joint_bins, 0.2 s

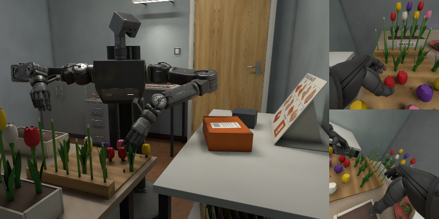R joints 52 91 -45 136 74 -45 40, 440 -248 198, 19 24 -95, 93 27 26, 81, tips 12 -11 103, 18 89 104, 4 90 105, -10 90 102, -23 86 87. L joints 87 51 -104 113 46 -31 98, 533 69 84, -1 -62 -78, -100 4 -1, 48, tips 13 -9 105, 18 -70 105, 3 -69 105, -11 -70 102, -23 -71 92. Torso joints 596. Base. Camera 1402 179 413, -97 4 -23, 4 100 0

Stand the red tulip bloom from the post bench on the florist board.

128 128 128 128 128 128 128 255 128 128 128 128 128 128 128 128 128 128 128 128 128 128 128 138 130 130 133 141 122 123 151 128 128 128 128 128 128 128 128 128 128 128 128 128 128 128 128 128 128 128
